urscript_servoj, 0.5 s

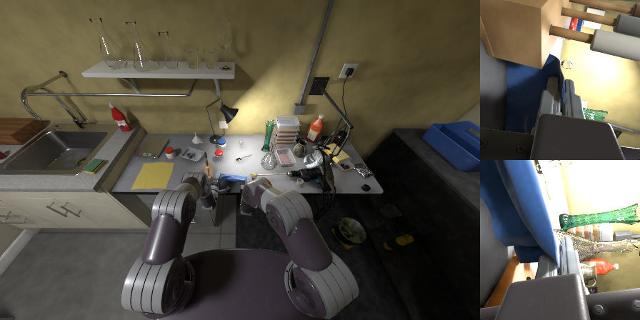R joints -26 70 45 58 33 -72 -93, 594 -52 886, 97 -11 -20, 20 -3 98, 7. L joints -5 75 36 63 -2 -74 89, 627 142 875, 97 -12 -19, 19 -3 98, 7. Torso joints 812. Base. Head 0 48. Camera 23 17 1687, 67 -1 -74, 0 -100 1
servoj([-0.4526, 1.2134, 0.7832, 1.0108, 0.5842, -1.2577, -1.6276]) # right
rq_move(237) # right
servoj([-0.0835, 1.3150, 0.6252, 1.1075, -0.0392, -1.2846, 1.5607]) # left
rq_move(237) # left
set_torso([0.812])
set_base([0.000, 0.000, 0.0000])
set_head([-0.0022, 0.8381])

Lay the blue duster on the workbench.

servoj([-0.4850, 1.2760, 0.7961, 0.9830, 0.6091, -1.3067, -1.6025]) # right
rq_move(244) # right
servoj([-0.0800, 1.3764, 0.6515, 1.0836, -0.0423, -1.3555, 1.5584]) # left
rq_move(240) # left
